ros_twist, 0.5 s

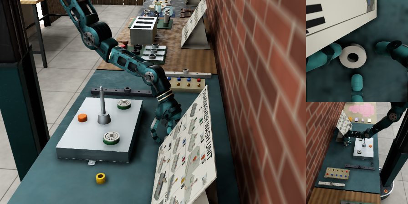R 485 -306 815, 0 0 -100, -69 73 0, 57, tips 0 -34 153, 33 19 152, -33 19 152. Base. Camera 335 -1260 1504, 9 87 -49, 99 -10 0

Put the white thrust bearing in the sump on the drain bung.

twist: {linear: {x: 0.000, y: 0.000, z: 0.000}, angular: {x: 0.00, y: 0.00, z: 0.00}}
gripper: {position: 0.039}
thumb: {thumb_x: 0.000, thumb_y: 0.019, thumb_z: 0.000}
index: {index_x: -0.011, index_y: -0.006, index_z: 0.000}
middle: {middle_x: 0.011, middle_y: -0.006, middle_z: 0.000}
cmd_vel: {linear: {x: 0.000, y: 0.000}, angular: {z: 0.000}}
